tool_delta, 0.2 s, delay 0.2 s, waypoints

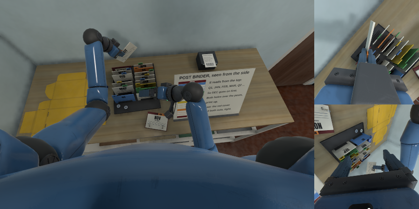R -32 588 310, -71 64 29, -70 -67 -22, 94. L -206 630 604, 31 85 43, 63 16 -76, 7. Base. Head 0 66. Camera 855, 0 91 41, 100 0 0

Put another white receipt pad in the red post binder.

R518486508492499507500 L481606459499509432493 B500500500 E500499
